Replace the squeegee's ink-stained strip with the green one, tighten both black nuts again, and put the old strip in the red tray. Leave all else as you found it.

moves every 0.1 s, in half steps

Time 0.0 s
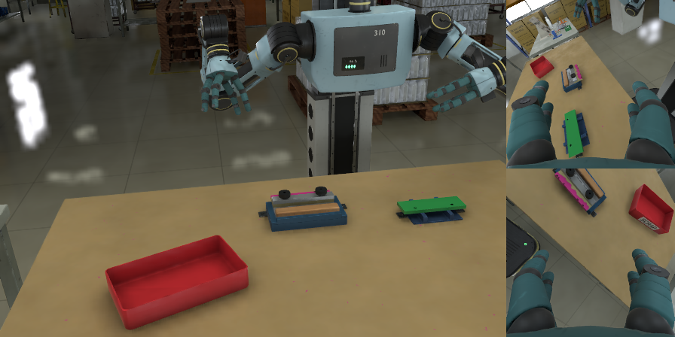C524 R475602575512586450439466428112t519434631i519566631m481566631r481434631e465614651 L606598554410543506521531593112t519566631i519434631m481434631r481566631e682606615

R501498501 L500498503
R501494501 L500494503
R500480503e499482499 L501480501e500482500
R500464503e501466501 L501464501e500464500
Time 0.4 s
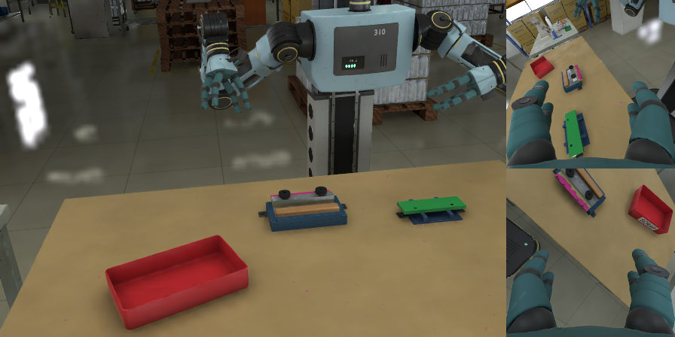C524 R475600575512586450439467428112t519434631i519566631m481566631r481434631e465613651 L606596554410543506521531593112t519566631i519434631m481434631r481566631e682605615

R500456503e503454503 L501456501e499454501
R503462503e503460503 L501462504e499460501
Le500478500
R501490501
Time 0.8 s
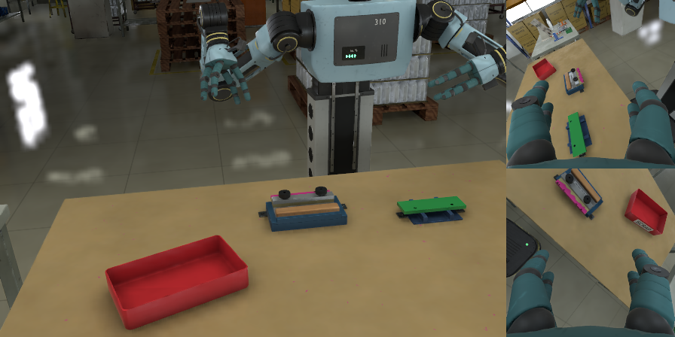C524 R475594575512586450439467428112t519434631i519566631m481566631r481434631e466606652 L606590554410543506521531593112t519566631i519434631m481434631r481566631e682598615

hold
hold
hold
hold
B501495501
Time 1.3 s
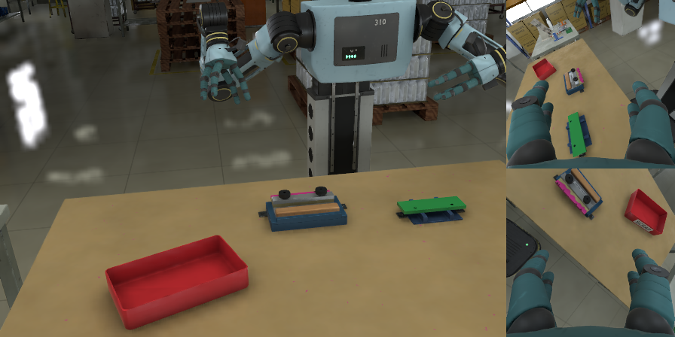C524 R475594575512586450439467428112t519434631i519566631m481566631r481434631e465606651 L606590554410543506521531593112t519566631i519434631m481434631r481566631e682598615

B501486504
L497498500 B503476507
B504467509
B505458511
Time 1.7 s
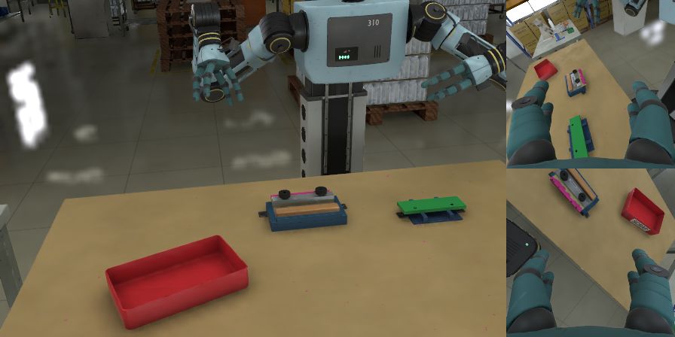C524 R469594571513586450440466427112t519434631i519566631m481566631r481434631e457606647 L600590552410543504519531593112t519566631i519434631m481434631r481566631e674598614

B505451513
B507445515
B507440516
B508437517
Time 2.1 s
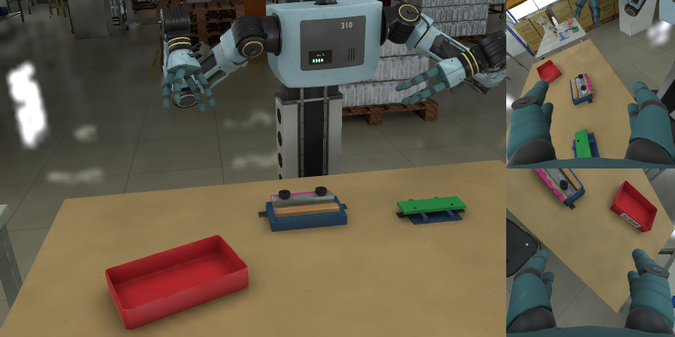C524 R450594560515586451443466425112t519434631i519566631m481566631r481434631e435606635 L583590547410543500515531594112t519566631i519434631m481434631r481566631e654598612

B508435517
B508435517
B508436517
B507440516
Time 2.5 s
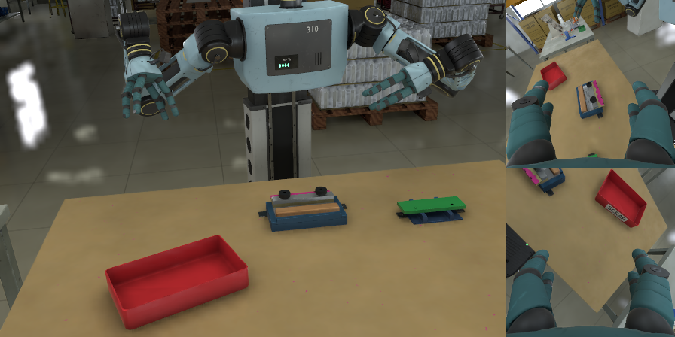C524 R428594546517586452447467422112t519434631i519566631m481566631r481434631e410606620 L561590539410543496510531595112t519566631i519434631m481434631r481566631e630598608

B507444515
B506450513
B505457512
B504466509
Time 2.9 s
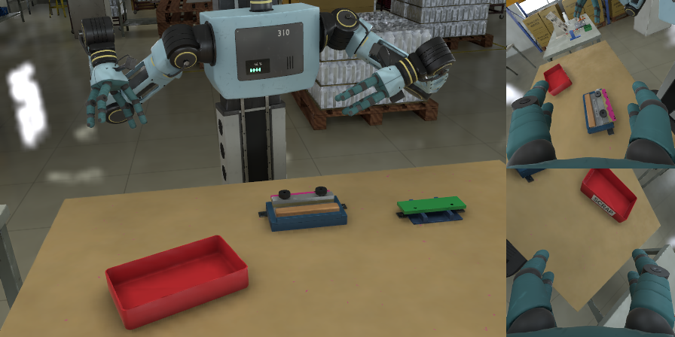C524 R412594534520586452450467420112t519434631i519566631m481566631r481434631e391606608 L545590532410543492506530595112t519566631i519434631m481434631r481566631e611598605

B503475507
B502485504
B500494502
hold
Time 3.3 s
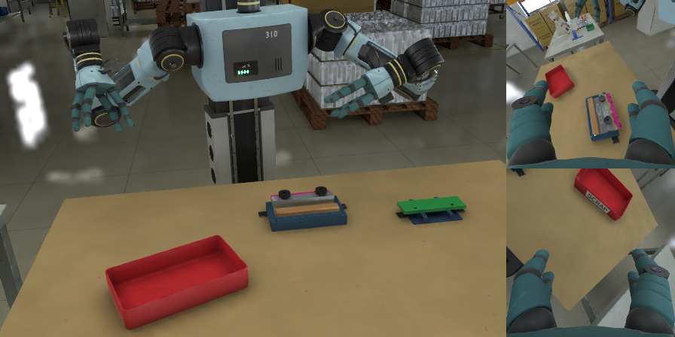C524 R407594530520586453451467419112t519434631i519566631m481566631r481434631e385606603 L540590530410543491505530595112t519566631i519434631m481434631r481566631e604598603

hold
hold
hold
R516512485505506493500t500507500i500493500m500493500r500507500e490486501 L494516500495504486500t500493500i500507500m500507500r500493500
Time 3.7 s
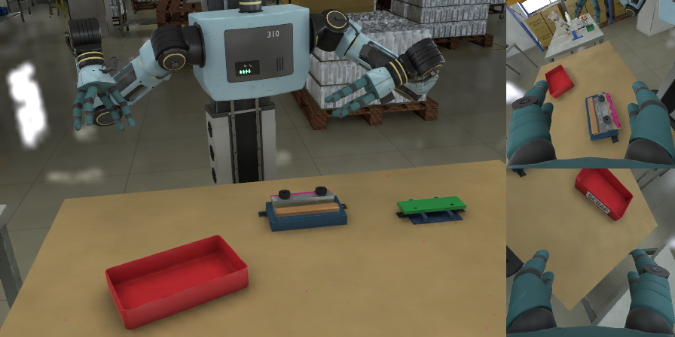C524 R407594530520586452452467419112t519434631i519566631m481566631r481434631e385606603 L540590530410543491505531595112t519566631i519434631m481434631r481566631e604598603

R538522468509512483500t500512500i500488500m500488500r500512500e482478492 L491534502489508470500t500488500i500512500m500512500r500488500
R560534453515518475500t500511500i500489500m500489500r500511500 L489548502485512460500t500488500i500512500m500512500r500488500
R571542447520520471500t500511499i500489499m500489499r500511499 L489552499485512457500t500489500i500511500m500511500r500489500
R579546447521522470500t500511500i500489500m500489500r500511500 L489550499485514457500t500489500i500511500m500511500r500489500
